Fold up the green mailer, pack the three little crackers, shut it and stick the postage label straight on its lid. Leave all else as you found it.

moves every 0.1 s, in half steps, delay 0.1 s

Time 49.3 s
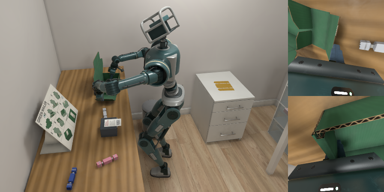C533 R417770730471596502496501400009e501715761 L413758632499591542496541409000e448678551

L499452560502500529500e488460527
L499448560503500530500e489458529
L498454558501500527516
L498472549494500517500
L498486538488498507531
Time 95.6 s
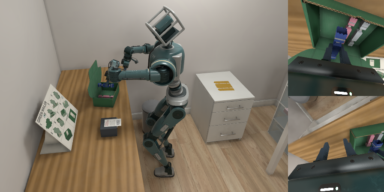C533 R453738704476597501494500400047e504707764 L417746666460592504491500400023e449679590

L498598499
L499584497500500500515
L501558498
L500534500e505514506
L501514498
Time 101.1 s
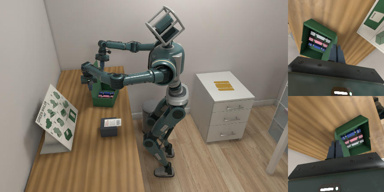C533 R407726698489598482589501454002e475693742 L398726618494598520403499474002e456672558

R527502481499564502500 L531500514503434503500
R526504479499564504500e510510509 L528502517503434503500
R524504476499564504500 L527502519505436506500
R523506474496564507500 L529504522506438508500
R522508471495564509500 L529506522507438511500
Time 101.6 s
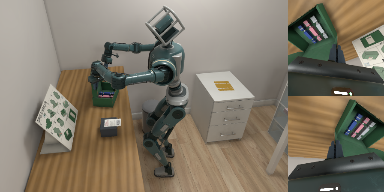C533 R413727693475596491547504412002e480697746 L405727622479597514435496424002e459668552

R520508471494562511500 L526508525509438511500
R520510471494562513500 L523510526511438512500
R520514471490560518500 L523512526514440517500e493496515
R521520473490554524500 L526520523516446524500e493502517
R529536480493538536500 L534534513514462534500e496520505
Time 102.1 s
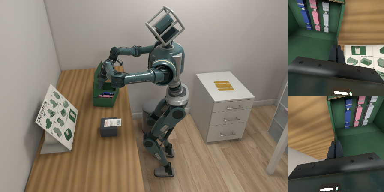C533 R419729685458591504491501400002e480704743 L412729628459591505486499401003e458668554

R538552487498520546500 L541550503513480544500
R539558498505500544500e556540535 L540558494506500542500
R530554505511488533519 L530554491498512533500
R517538505508488515500 L517536493496510518500
L508518496499504504500
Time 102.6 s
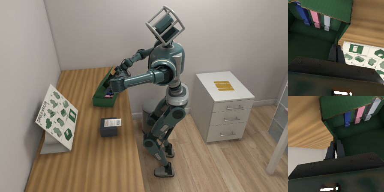C533 R428741683429570509485497401013e490714748 L421740628428569507493503400003e457676554

hold
R504494501500500500505
R531466501501496503500
R554442507505486506505
R542446528512468514500
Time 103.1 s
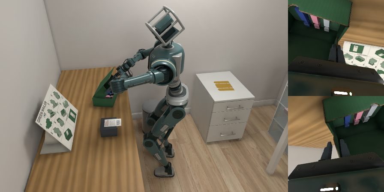C533 R432737683427568506489498401031e492714750 L421740628428568508492503400002e457677554

R516464549518450522505
R500476559519440525500
R498478554519438527500
R499474535519438527500
R501470517521438528503
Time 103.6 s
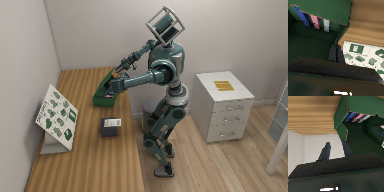C533 R436728696418553478535516408037e515699772 L421740628428569508492503400002e457677554

R499466502521438528500
R500466494519440525500
R501470492514452521500
R500478494510466516500
R502484494509472511500e501470504
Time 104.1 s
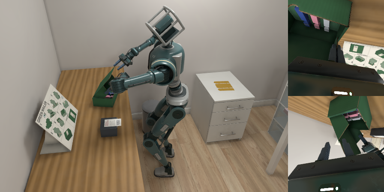C533 R436720696428542445569542441040e528685778 L421741628428569508492503400002e457677554

R502484494509472511500e495466503
R501484496507474511500
R501488498507476511500
R501488498507478511500
R502488494507478511500
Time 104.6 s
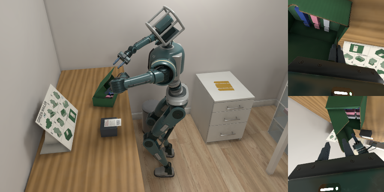C533 R436716695437540434575551459040e528679779 L421741628428569508492503400002e457677554

R504488495508476509500
R504486495507476511503
R503482478508468513500
R500478454512462516497
R494486427515474513500
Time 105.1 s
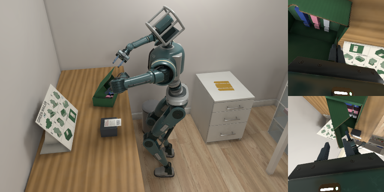C533 R437712692451540423577561482043e526681778 L421741628428569508492503400002e457677554

R487502410515496505493
R484508413513508500494
R484508430513512498500
R487508441513512498495
R486508443513514498500
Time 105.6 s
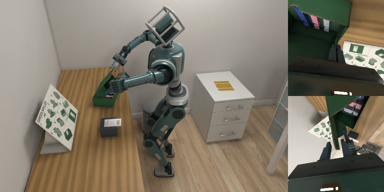C533 R433713671451548427575565493027e506676772 L421741628428569508492502400002e457677554

R487506450513514500493
R492504472
R496502492503504499493
hold
R500498500500500500496
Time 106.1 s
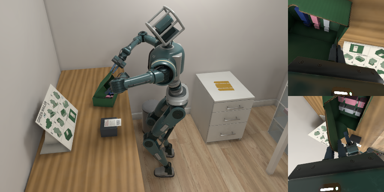C533 R431714663446554435575565492012e495677765 L421741628428569508492503400002e457677554

hold
R500500500500500500497
hold
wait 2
R500500500500500500497 L500506500501500498520
hold
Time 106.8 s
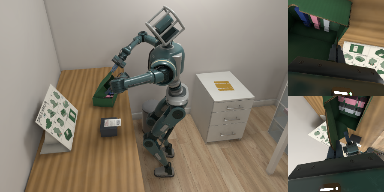C533 R431714663446554435575565492003e495677765 L421741628428569508492503400002e457677554

hold
R498500499500500500504
L508490496498502499505
R500502500 L537462489498504499500
L555446473499514497513
